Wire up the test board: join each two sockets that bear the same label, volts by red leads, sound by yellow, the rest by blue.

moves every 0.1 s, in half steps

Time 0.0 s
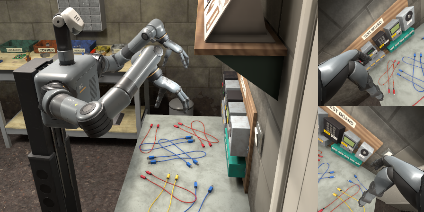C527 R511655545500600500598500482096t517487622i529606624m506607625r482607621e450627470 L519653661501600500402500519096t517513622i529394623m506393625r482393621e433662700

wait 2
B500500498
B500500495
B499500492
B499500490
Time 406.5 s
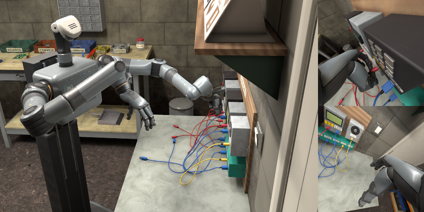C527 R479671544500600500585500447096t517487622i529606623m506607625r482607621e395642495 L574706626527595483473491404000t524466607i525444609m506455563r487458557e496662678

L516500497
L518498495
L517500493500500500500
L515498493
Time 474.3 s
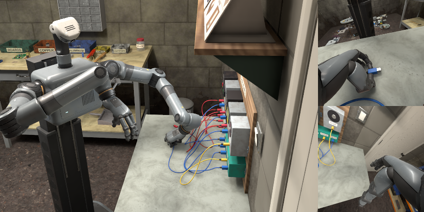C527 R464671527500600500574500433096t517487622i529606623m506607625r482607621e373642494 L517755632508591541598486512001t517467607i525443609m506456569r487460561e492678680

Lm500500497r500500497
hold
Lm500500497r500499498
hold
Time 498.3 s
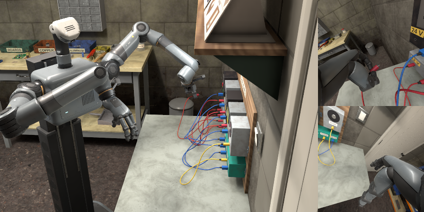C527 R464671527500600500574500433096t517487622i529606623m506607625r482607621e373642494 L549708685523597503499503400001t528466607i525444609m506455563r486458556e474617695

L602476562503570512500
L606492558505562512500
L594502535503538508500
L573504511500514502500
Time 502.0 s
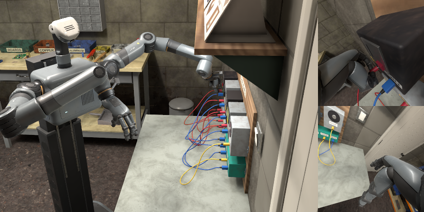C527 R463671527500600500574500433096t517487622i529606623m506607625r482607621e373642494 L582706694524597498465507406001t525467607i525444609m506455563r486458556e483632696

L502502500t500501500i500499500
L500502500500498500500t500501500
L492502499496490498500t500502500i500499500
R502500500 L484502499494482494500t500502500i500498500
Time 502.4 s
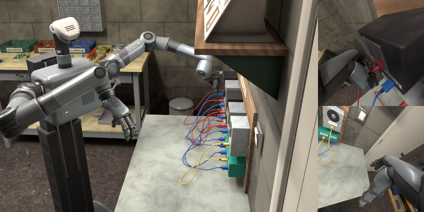C527 R464671527500600500574500433096t517487622i529606623m506607625r482607621e372642494 L582706694525597498470506405004t524469607i525441610m506455563r486458556e482631696

R502500502 L478504500493476491500t500502500
L478502502492476493500i500499499
L486500503496486496500t500499500m500500501r500500501
Lt496498500i500498499m500501505r500501505
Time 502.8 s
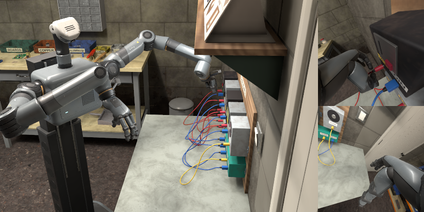C527 R464671527500600500574500433096t517487622i529606623m506607625r482607621e373642494 L578707694530595498483503401006t524470607i525440609m506455564r487458557e481629696

Lt495499500i500498500m500500506r500501505
L500500498t495500500m500500506r500501505
Lt496498500i500503500m500501507r500501506
R498500498 L500498496t498496500i500505500
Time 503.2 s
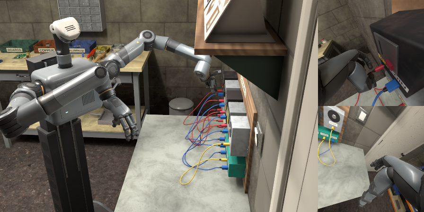C527 R464671527500600500574500433096t517487622i529606623m506607625r482607621e373642494 L578707694530595498483503401003t518468607i525440609m506456573r487459565e481629696

hold
L500500500t500497500i500505500
Lt500497500i500505500
Li500505500
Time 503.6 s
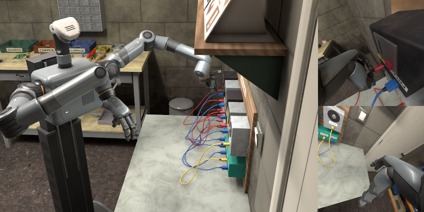C527 R464671527500600500574500433096t517487622i529606623m506607625r482607621e373642494 L578707694530595498483503401000t518464607i525446609m506457575r487460566e481629696

Lt500497501i500505500
Lt500496500i500500499
Lt500495500
Lt500495499i500499499
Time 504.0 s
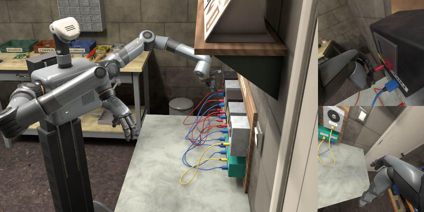C527 R464671527500600500574500433096t517487622i529606623m506607625r482607621e373642494 L578707694530595498483503401000t518461608i525445609m506457575r487460566e481629696

Lt500495499
Lt500495499
Lt500499499
Lt501492495i499509495m500500499r500500499
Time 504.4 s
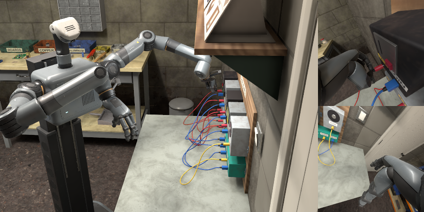C527 R464671527500600500574500433096t517487622i529606623m506607625r482607621e373642494 L578707694530595498483503401000t518460608i525445610m506457575r487460566e481629696

Lt502485490i499515490m500500497r500500497
Lt504480487i499519486
Lm500500497r500500497
Lt503483489i499516489m500500497r500500497
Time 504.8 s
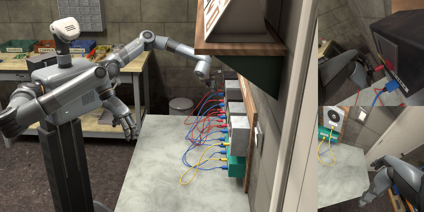C527 R464671527500600500574500433096t517487622i529606623m506607625r482607621e373642494 L578707694530595498483503401000t518458607i524447608m506457571r487459563e481629696

L500498498t502487492i499512492m500500497
L502500498t501492495i500509495m500500497r500500497
L504500498m500500497
L508500497m500500497r500499497
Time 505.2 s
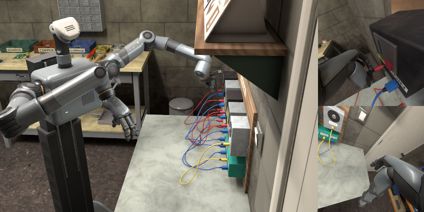C527 R464671527500600500574500433096t517487622i529606623m506607625r482607621e373642494 L578707694530595498483503401000t517458607i524447609m506456567r487459559e481630696

L512498497t502489494i499511493m500500497
L516498495t502487493i499512492r500499498
L519498493t503485491i499514490m500499498r500499498
L523498490498502500500t505484490i499515489r500499499
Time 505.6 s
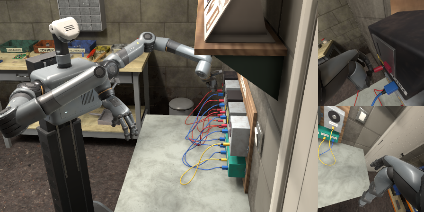C527 R463670528500600500574500433096t517487622i529606623m506607625r482607621e373642494 L579706695530595498484503401000t515457607i524448608m506456564r487458557e482632696

R504502496 L525498488t506482489i499517488m500499499
Lt506482489
L523500488i499517487
R508504497 Li499518487
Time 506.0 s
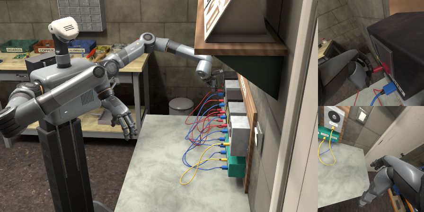C527 R463670528500600500574500433096t517487622i529606623m506607625r482607621e373642494 L580706694529596498484503401000t514456606i524447609m506455564r486458557e483633696

hold
hold
L521500485
L523498484
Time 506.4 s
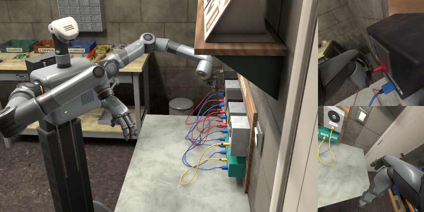C527 R463670527500600500574500433096t517487622i529606623m506607625r482607621e373642494 L580706694530595498484503401000t514457606i524447609m506455564r486458557e483633696

L523498482
L523498482
hold
R510504497 L523500484
hold
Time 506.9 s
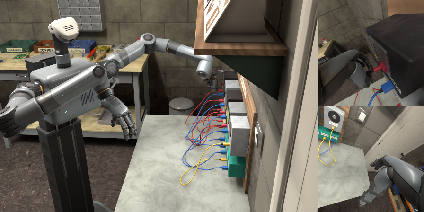C527 R463670528500600500574500433096t517487622i529606623m506607625r482607621e373642494 L580706693529596498484503401000t514456606i524447609m506455564r486458557e483634696

L523500484
hold
L523500484
hold
L519500487t505490493i499511491m500500502r500501502
L513500491500502500500t503505500i500497497m500500506r500502506
L506502494t501516502i501487500m500502509r500502507
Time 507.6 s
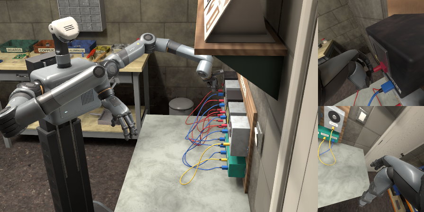C527 R463670528500600500574500433096t517487622i529606623m506607625r482607621e373642494 L580706693529596498484503401000t514457606i525446608m506455566r487459559e483633696

L504500500500500500500t501518503i501486500m500501508r500501506
L502498504t503517503i501487502m500500506r500500505
R504500502 L501498508t502506500i501489502
L497504508i500498501
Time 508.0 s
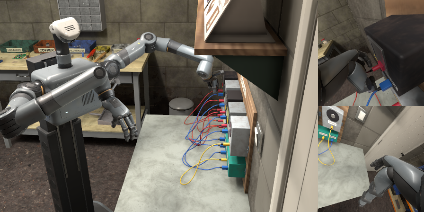C527 R464671527500600500574500433096t517487622i529606623m506607625r482607621e372642494 L581706692529596498484503401016t517476608i526431609m506456575r487460566e483632695

R502500504 L498500506500498500500t501498499i500502500
L498498504
Li500502500
L500500500
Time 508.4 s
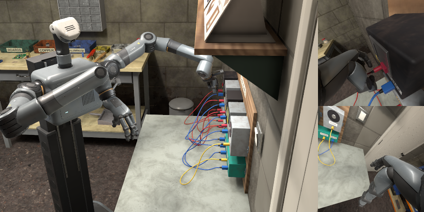C527 R464671527500600500574500433096t517487622i529606623m506607625r482607621e373642494 L580706693529596498485503401013t517474607i526433609m506456575r487460567e483632696

hold
L494490500
R498498498 L482470499
L470454498
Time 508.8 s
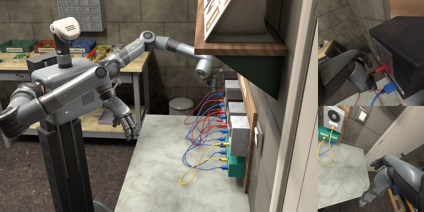C527 R464671527500600500574500433096t517487622i529606623m506607625r482607621e373642494 L579703694529596498485503401012t517474607i526433609m506456575r487460567e481629696

R496500498 L460446499
L452446502e456440501
L447448506
L443452506
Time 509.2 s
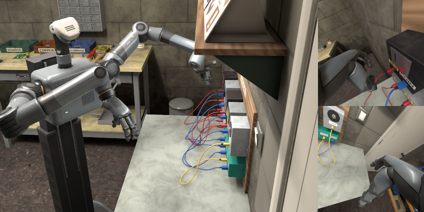C527 R464671527500600500574500433096t517487622i529606623m506607625r482607621e373642494 L568692694530595498485503401012t517474607i526433609m506456575r487460567e472616696

L439454506
L435458505
L435462505
L443470506e441476506
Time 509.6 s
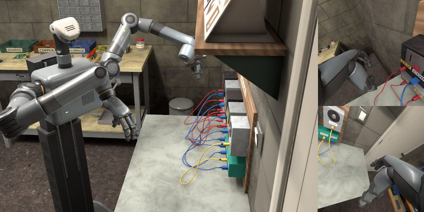C527 R464671527500600500574500433096t517487622i529606623m506607625r482607621e373642494 L555683696530595498485503401012t517474607i526433609m506456575r487460567e458604694

L458478503500502502500e453496519
L474490502e471502516
L490496503e489502507
hold
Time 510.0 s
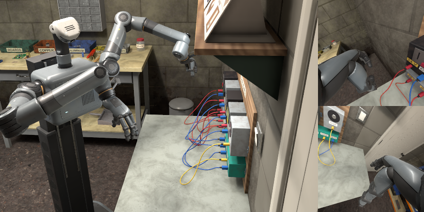C527 R464671527500600500574500433096t517487622i529606623m506607625r482607621e373642494 L548680697529596498484503401012t517474607i526433609m506456575r487460567e451603697

hold
hold
hold
hold
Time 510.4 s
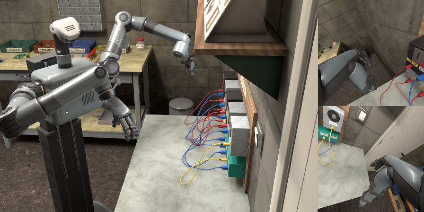C527 R464671527500600500574500433096t517487622i529606623m506607625r482607621e373642494 L548680697529596498484503401012t517474607i526433609m506456575r487460567e451603697

hold
hold
hold
hold
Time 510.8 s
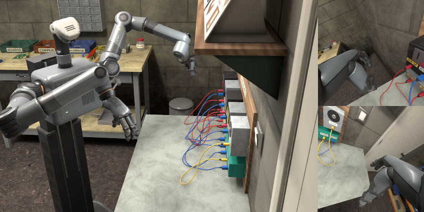C527 R464671527500600500574500433096t517487622i529606623m506607625r482607621e373642494 L548680697529596498484503401012t517474607i526433609m506456575r487460567e451603697

hold
hold
hold
hold
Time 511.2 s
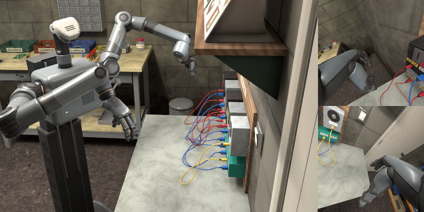C527 R464671527500600500574500433096t517487622i529606623m506607625r482607621e373642494 L548680697529596498484503401012t517474607i526433609m506456575r487460567e451603697

done
